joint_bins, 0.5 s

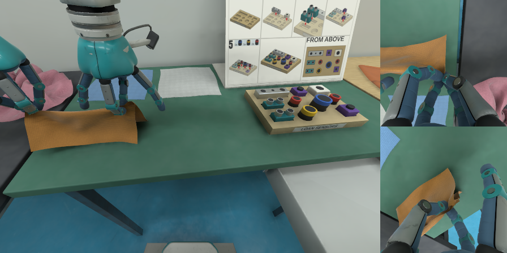R joints 80 -3 -73 64 75 -82 -102, 395 135 854, 0 7 -100, -100 -5 0, 0, tips 0 1 119, 76 0 122, 0 14 120, -75 0 122. L joints 59 71 -70 122 -103 80 -155, 374 300 866, 1 3 -100, -77 64 2, 0, tips 0 2 124, 11 0 115, 0 -5 123, -7 0 123. Torso joints 445. Base. Head 0 46. Camera 157 0 1038, 70 0 -72, 0 -100 0

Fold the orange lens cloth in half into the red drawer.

137 132 136 134 133 118 131 0 128 128 128 128 128 128 128 128 128 128 128 128 135 133 134 133 139 134 128 0 128 128 128 128 128 128 128 128 128 128 128 128 128 128 128 128 128 128
